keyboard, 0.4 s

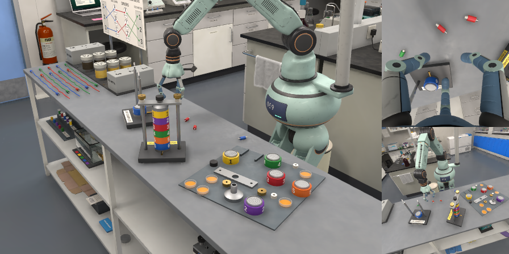R -86 648 1649, -1 100 0, -39 -1 -92, 67, tips 0 -41 146, 36 21 146, -36 21 146. Base. Camera 783, -1 44 90, 100 2 0

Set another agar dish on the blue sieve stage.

> d65 f6 s68 q1 x13 thumb 0 4 0 index -3 -1 0 middle 2 -1 0
